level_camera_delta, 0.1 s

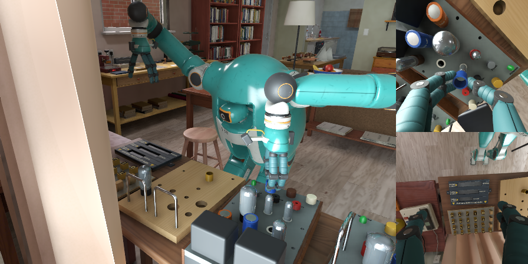R -218 200 1117, 0 100 0, 75 0 -66, 126, tips 0 -75 146, 12 74 147, -12 74 147. L 187 371 619, 0 100 -6, -3 6 100, 17, tips 0 16 145, 12 -18 146, -12 -17 146. Base. Camera 520, 0 36 93, 100 -1 0

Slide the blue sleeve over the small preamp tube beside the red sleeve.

R500500500 L500507500500500500485t500485494i500511496m500512496
